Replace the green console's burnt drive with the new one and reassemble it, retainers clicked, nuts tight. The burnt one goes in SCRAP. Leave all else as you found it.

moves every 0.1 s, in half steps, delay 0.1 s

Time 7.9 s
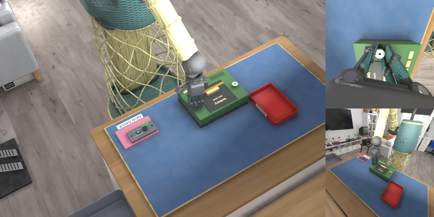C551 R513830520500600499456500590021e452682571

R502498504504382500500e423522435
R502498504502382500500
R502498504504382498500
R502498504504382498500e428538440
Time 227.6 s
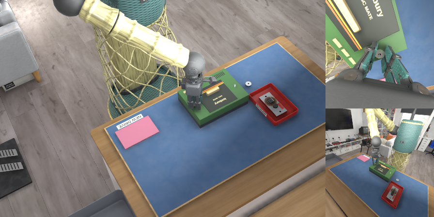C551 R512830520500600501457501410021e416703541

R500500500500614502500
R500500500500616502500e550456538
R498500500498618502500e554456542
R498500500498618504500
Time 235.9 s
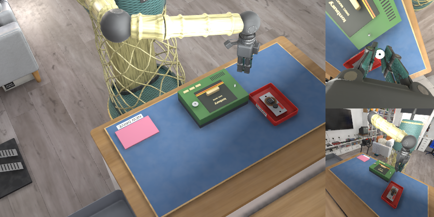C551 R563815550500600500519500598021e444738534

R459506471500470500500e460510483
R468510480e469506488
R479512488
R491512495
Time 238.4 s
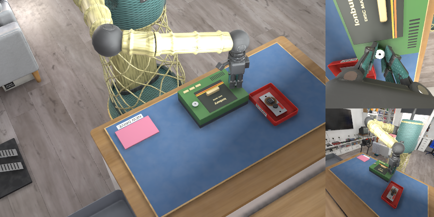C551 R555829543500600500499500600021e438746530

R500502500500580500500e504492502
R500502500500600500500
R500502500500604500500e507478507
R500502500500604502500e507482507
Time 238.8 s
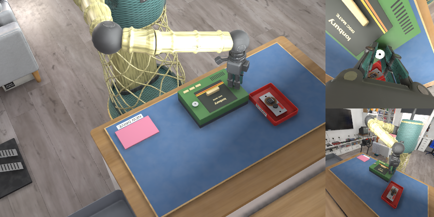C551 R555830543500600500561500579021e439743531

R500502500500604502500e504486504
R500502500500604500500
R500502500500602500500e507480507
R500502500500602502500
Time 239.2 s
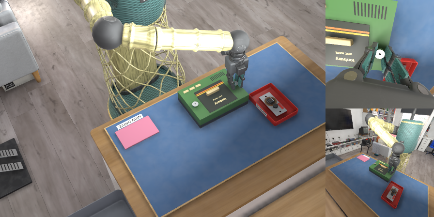C551 R555830543500600500599500514021e440738533

R500502500500604502500e507478509
R500502500498604502500
R498502500500602502500e509478509
R498502500500602502500
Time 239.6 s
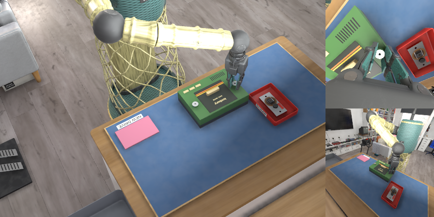C551 R555830544500600500580500440021e442733535

R498502500500604502500e511476511
R498502500500606502500
R498502500500606502500e514470516
R498502500500608502500e514470516
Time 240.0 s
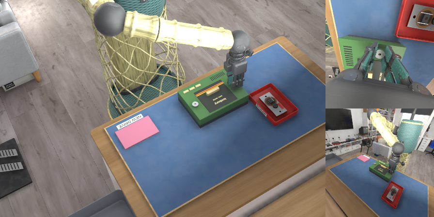C551 R555830544501600500514500401021e444727538

R498502500500608502500e514470518
R498502500500608502500
R498502500500608502500e518466522
R498502500500606502500
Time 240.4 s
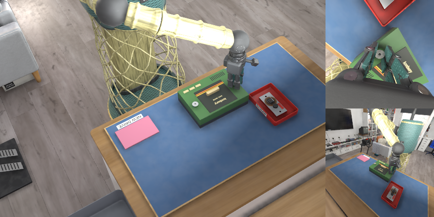C551 R555830544501600500438500421021e447719542

R498502500500606502500e521466525
R498502500500610502500
R498502500500612502500e524460533
R498502500498612502500
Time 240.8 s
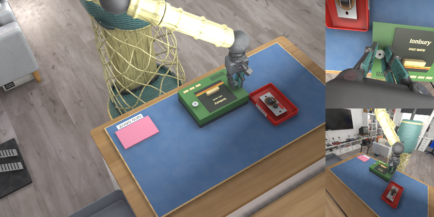C551 R556830544501600500400501492021e451711548

R496502500498612502500e530460540
R496502500500614502500
R496502498500616502500e537460546
R496502498500616504500
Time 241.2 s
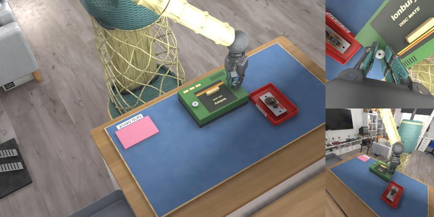C551 R556830544501600500428500569021e458702557

R496502498500618504500e544462557
R496502498498612502500
R496502498498592502500e537474548
R496502498500572504500e546474560
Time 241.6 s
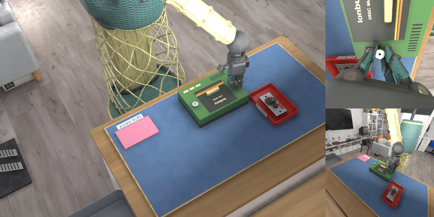C551 R556830544501600500500500600021e466695568

R496502498500562504500e575464601
R496500498498550502500e578470608
R496500498496526504500
hold
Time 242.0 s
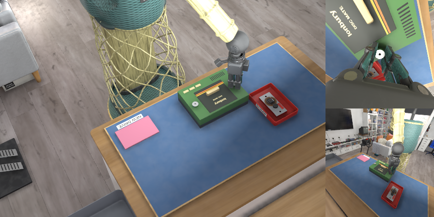C551 R556830544501600501534499594021e477690585

R494500495498500502500
hold
R500500500500500500500
hold
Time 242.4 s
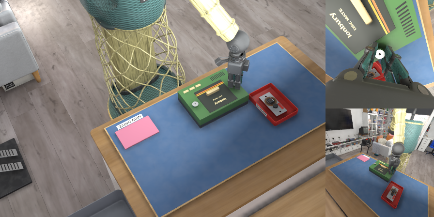C551 R556830544500600501535499594021e478690585

hold
hold
R500500500500500500500
hold
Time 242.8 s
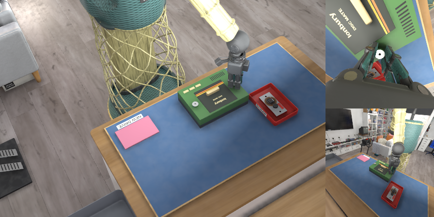C551 R556830544500600501535499594021e478690585

hold
hold
R498500498500494500514
R496500496498482502500
R496500498500448502500
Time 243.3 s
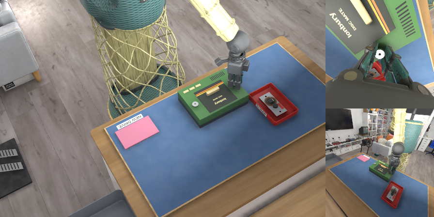C551 R555830544500600500532500595032e478690585

R500500502500412500500e464512448
R500500500500390498500
R500502500502384500500
R500500502502382500500e453530434
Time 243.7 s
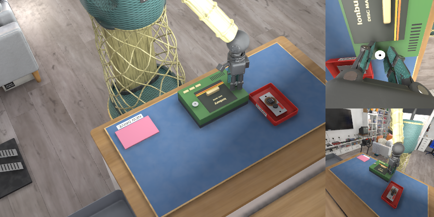C551 R555830543500600500466500594035e469693573

R502500502502382500500
R500500500500382500500e455536436
R500500500500382500500
R500500502502382500500e460540445
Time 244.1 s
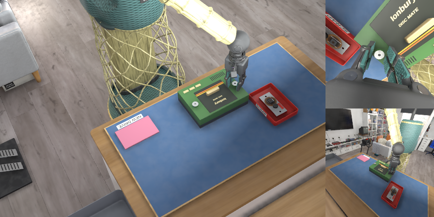C551 R555830543500600499405500533035e460701560

R502500502502384500500
R502502500502386500500e465546452
R500500500502386500500
R500500502502388498500e470542460
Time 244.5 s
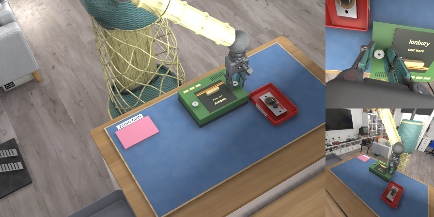C551 R555830544499600500414500449035e453710549

R502500502500388498500e474542465
R500502502500390500500
R500500502500392500500e481540474
R502498500500392500500
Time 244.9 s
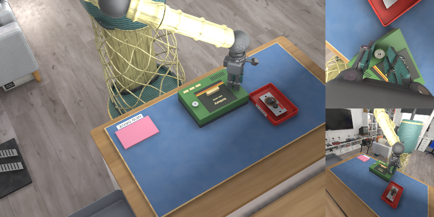C551 R555830544500600500481500402035e447718543

R500500500500392500500e483538476
R500500500502392500500
R500502502502392500500e486536480
R502500502500394500500
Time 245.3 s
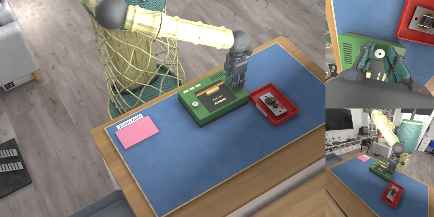C551 R555830543500600500558500419035e444726538

R500500502500394500500e488532485
R502498500500392498500
R500502500502394500500e489532487
R500500500500396500500
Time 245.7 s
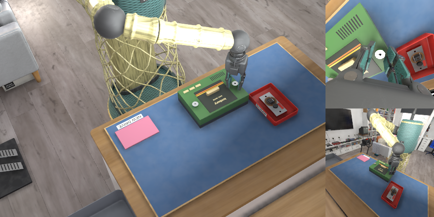C551 R555830543500600500599500485035e442733535

R500500502500398500500e491528489
R500498502500398500500
R500500500500398500500e493524491
R502502500500398500500
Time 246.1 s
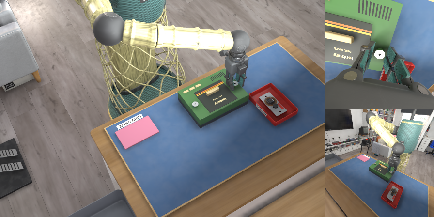C551 R555830543500600500581500558035e440738533

R502500502502398500500e493526491
R500498502502396500500
R500500500500400500500e493522493
R500500500500432500500
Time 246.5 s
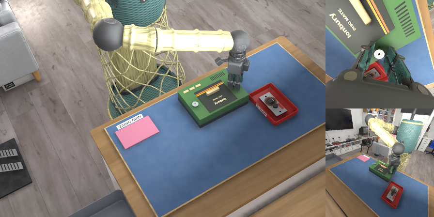C551 R555830544500600500517500598035e439743532

R500500500500472500500
hold
hold
R500500502500502500480
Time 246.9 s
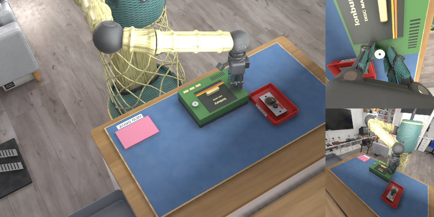C551 R555830543500600500496500600035e439743531

hold
hold
hold
R500500500500502500500
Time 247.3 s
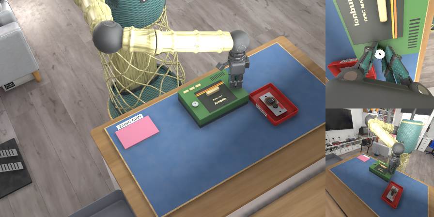C551 R555830543500600500497500600023e439743531

R500500500500534500500
R500500500500576500500e506486505
R500500500500598500500e504486504
R500500500500602500490
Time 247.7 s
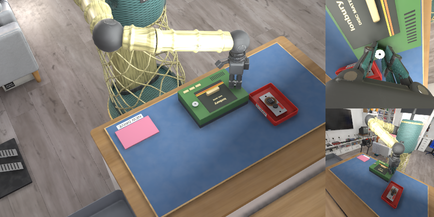C551 R555830543500600500533500594023e440741532

R500500500500602500500e505480507
R500500500500602500500
R500500500500604500500e507480507
R500500500498604502500
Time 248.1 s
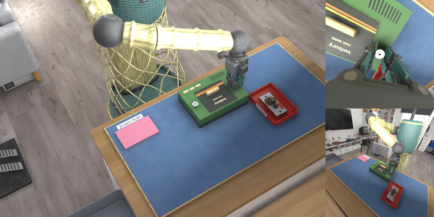C551 R555830543500600500589500545022e441736534

R500502500498602502500e507478509
R500502500500602500500
R500500500500602500500e509470513
R498502500500604502500e511472513
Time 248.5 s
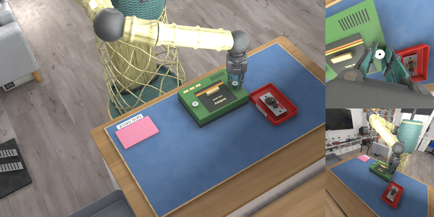C551 R555830544500600500595500470022e443730536

R498502500500606502500
R498502500500608502500e514466518
R500502500500608502500e516470518
R498502500500608502500e514470518
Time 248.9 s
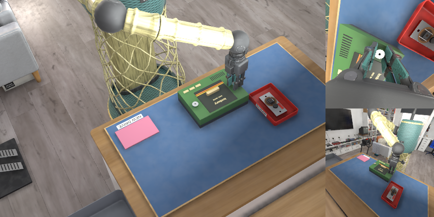C551 R555830544501600500545500411022e445723539

R498502500500608502500
R498502500500606502500e521464525
R498502500500608502500
R498502500500612502500e525464529
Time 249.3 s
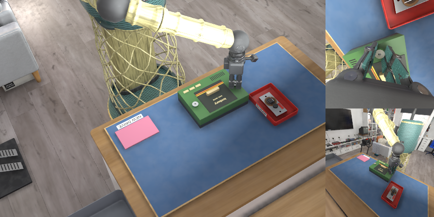C551 R555830544501600500467500406022e449715545

R498502500500612502500
R498502500500612502500e528462535
R498502500500614502500
R498502498500618502500e533458544
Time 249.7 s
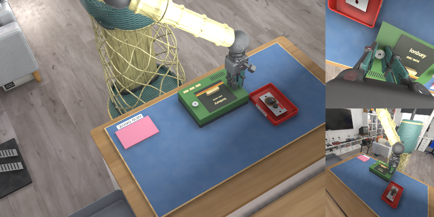C551 R556830544501600500407501462022e455707553

R498502498500618502500
R496502498500618502500e540460553
R496502498498618504500e542462557
R496502498498618504500
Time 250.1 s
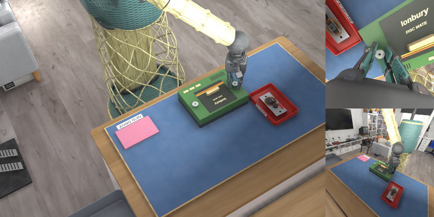C551 R556830544501600501412501548022e462698563

R496502498500618504500e549468564
R496502498500620504500
R496502498500614504500e547478564
R496502498498602504500
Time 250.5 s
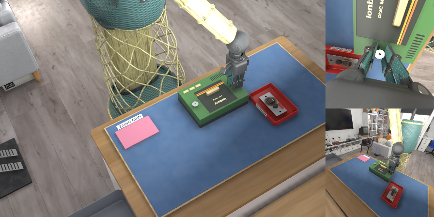C551 R556830544501600501482500598022e472692577

R496502496498588502500
R496500496498556502500
R496500496498522502500
hold
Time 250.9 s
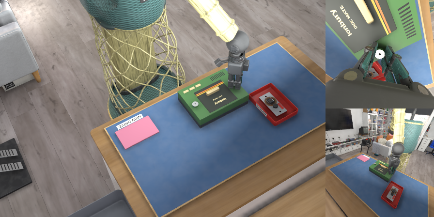C551 R556830544501600500534499594022e477690584

hold
R498500500500500500500
hold
hold
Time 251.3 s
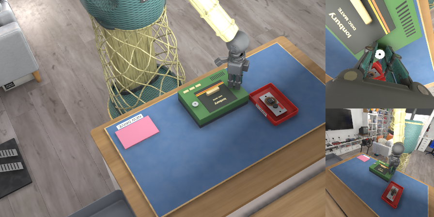C551 R556830544501600501535499594022e477690585

hold
R500500500500500500500
hold
hold
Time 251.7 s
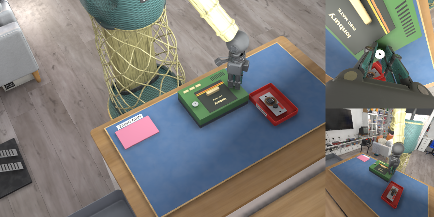C551 R556830544501600500536499593022e477690585

hold
R500500500500500500500
hold
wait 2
R498500498500494500513
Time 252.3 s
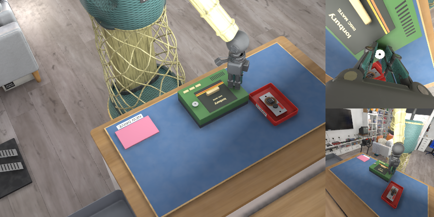C551 R556830544501600500536499593022e478690585

R496500496500482502500
R496500498500446502500
R500500500500410500500e465512450
R500502502500390500500
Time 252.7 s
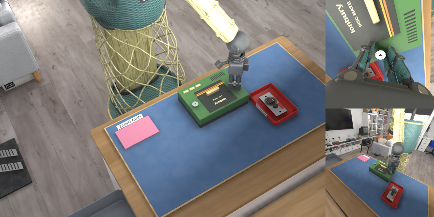C551 R555830544500600500498500600035e474691579

R500502500500384500500e453524434
R500500502502382500500
R500500500502382500500e453534434
R500500500500382500500
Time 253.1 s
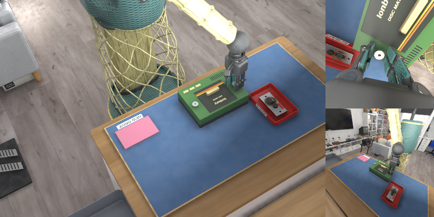C551 R555830544500600500422500562035e464697566

R502500502500382500500e458538443
R502500504502382500500
R500500500502382500500e462544447
R500500500502384500500
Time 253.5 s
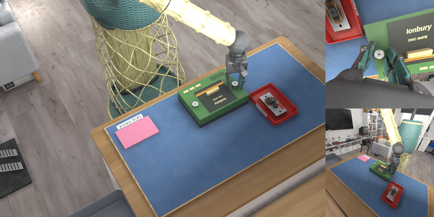C551 R555830544500600500402500478035e456706554

R500500502502388500500e469544458
R502500502500388500500
R502500500500388498500e474542465
R500500500502390500500
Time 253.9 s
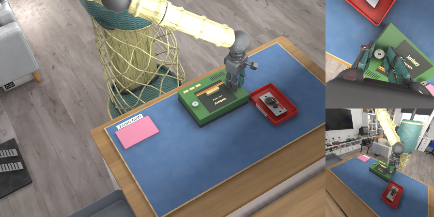C551 R555830544500600500452500412035e450715546

R500502502502392500500e479542471
R502500502500392500500
R502500502500392500500e483540476
R500498500500392500500
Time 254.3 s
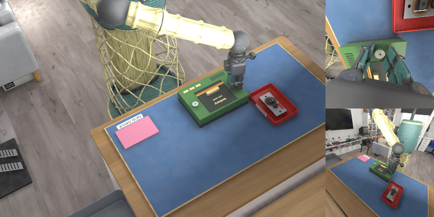C551 R555830544500600500531500405035e446723540

R498502500502392500500e484534480
R500500500502394498500
R500500502500394498500e490532485
R502500502500392500500e491532487
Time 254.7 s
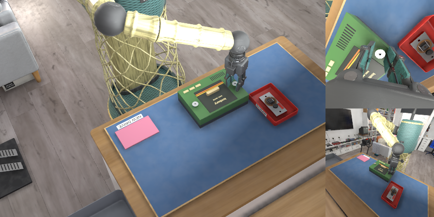C551 R555830543500600500590500456035e443730536

R500502502500394500500e491532487
R502500500500396500500
R500500500500398500500e491528489
R500498500500398500500
